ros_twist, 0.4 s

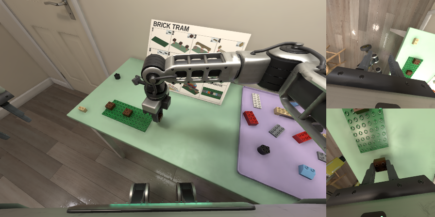R 383 16 63, 0 -1 -100, 91 -42 0, 30. L 280 399 171, 0 0 -100, 91 -41 0, 46. Base. Head -1 53. Camera 114 -1 461, 61 -1 -80, -1 -100 0

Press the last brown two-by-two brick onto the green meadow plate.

right_twist: {linear: {x: 0.016, y: 0.110, z: -0.043}, angular: {x: 0.00, y: 0.00, z: 0.00}}
right_gripper: {position: 0.000}
left_twist: {linear: {x: 0.000, y: 0.000, z: 0.000}, angular: {x: 0.00, y: 0.00, z: 0.00}}
left_gripper: {position: 0.046}
cmd_vel: {linear: {x: 0.000, y: 0.000}, angular: {z: 0.000}}
head: {pan: 0.00, tilt: 0.00}
